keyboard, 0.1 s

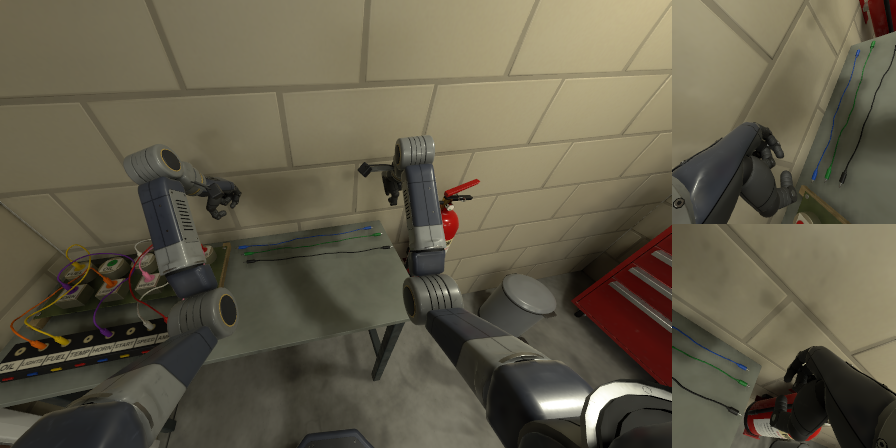R 166 404 571, 13 99 4, -8 -3 100, 10, tips 18 29 106, 18 65 108, 6 43 74, -10 41 66, -22 40 60. L -311 401 505, -12 99 8, -37 3 -93, 10, tips 17 -29 106, 18 -65 107, 6 -44 74, -10 -40 66, -21 -39 60. Base. Camera 624, 0 66 75, 100 0 0

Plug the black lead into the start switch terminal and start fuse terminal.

R> a1 r1 s1 L> a1 s1 B 0 1 0.0
